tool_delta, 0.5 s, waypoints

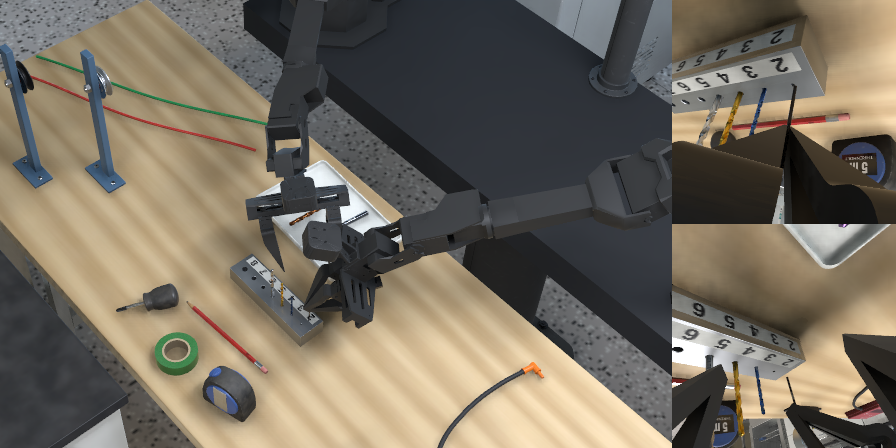R -2 1314 1019, 15 80 -58, 98 -7 16, 66. L 5 1309 934, -67 75 -3, 7 2 -100, 1. Camera 1383, 3 77 64, 100 -3 0

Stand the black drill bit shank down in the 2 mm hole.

R500500500500500500500 L498501505500499501499
